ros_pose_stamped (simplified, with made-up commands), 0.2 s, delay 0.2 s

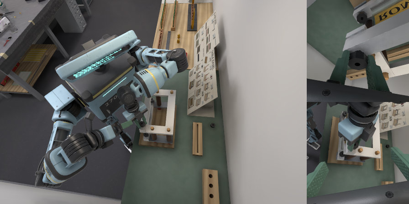R 374 -147 457, -13 70 -71, 55 64 54, 110. L 364 -38 296, 34 -5 -94, 14 99 0, 29. Base. Camera 703 -197 1084, -42 32 -85, 72 69 -9
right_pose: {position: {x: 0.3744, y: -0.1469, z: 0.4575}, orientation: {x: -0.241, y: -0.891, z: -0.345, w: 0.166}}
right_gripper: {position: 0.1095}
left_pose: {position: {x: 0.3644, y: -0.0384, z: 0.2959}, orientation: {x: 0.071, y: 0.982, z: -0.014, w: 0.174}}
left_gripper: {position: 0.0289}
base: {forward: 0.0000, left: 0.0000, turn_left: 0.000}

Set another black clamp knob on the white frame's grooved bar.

right_pose: {position: {x: 0.3745, y: -0.1469, z: 0.4575}, orientation: {x: -0.241, y: -0.891, z: -0.345, w: 0.166}}
left_pose: {position: {x: 0.3645, y: -0.0384, z: 0.2949}, orientation: {x: 0.071, y: 0.982, z: -0.014, w: 0.173}}
left_gripper: {position: 0.0439}
base: {forward: 0.0000, left: -0.0001, turn_left: 0.000}
